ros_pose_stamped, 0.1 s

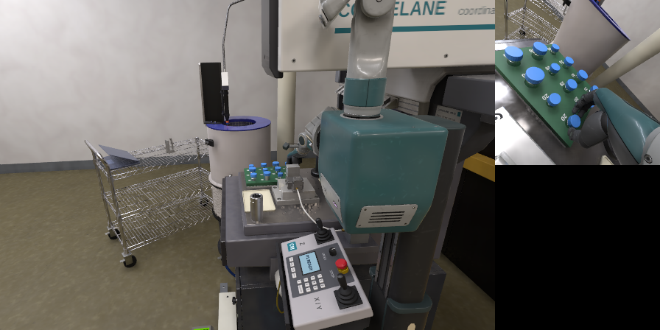R 36 -751 61, 0 0 -100, 30 -96 0, 27, tips 15 25 124, 24 67 125, 6 68 126, -10 43 56, -22 41 51. Base. Camera 293 559 610, -2 -93 -36, -100 3 -3
pose: {position: {x: 0.0365, y: -0.7511, z: 0.0612}, orientation: {x: -0.989, y: -0.149, z: 0.001, w: 0.000}}
gripper: {position: 0.0271}
thumb: {thumb_x: 0.0146, thumb_y: 0.0254, thumb_z: 0.1243}
index: {index_x: 0.0236, index_y: 0.0674, index_z: 0.1249}
middle: {middle_x: 0.0061, middle_y: 0.0676, middle_z: 0.1255}
ring: {ring_x: -0.0100, ring_y: 0.0432, ring_z: 0.0559}
little: {little_x: -0.0221, little_y: 0.0413, little_z: 0.0507}
base: {forward: 0.0000, left: 0.0000, turn_left: 0.000}

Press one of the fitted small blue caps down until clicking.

gripper: {position: 0.0280}
thumb: {thumb_x: 0.0147, thumb_y: 0.0250, thumb_z: 0.1243}
index: {index_x: 0.0236, index_y: 0.0681, index_z: 0.1249}
middle: {middle_x: 0.0061, middle_y: 0.0693, middle_z: 0.1255}
ring: {ring_x: -0.0100, ring_y: 0.0422, ring_z: 0.0609}
little: {little_x: -0.0221, little_y: 0.0403, little_z: 0.0547}
